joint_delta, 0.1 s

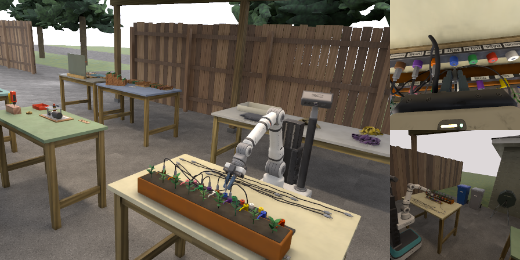R joints 0 12 106 3 23 -4, 666 1 90, 63 2 -77, -2 100 0, 14. Torso joints 307. Base. Camera 1868 740 816, -74 -61 -29, -65 76 6

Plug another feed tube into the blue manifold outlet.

R501504507504488495486
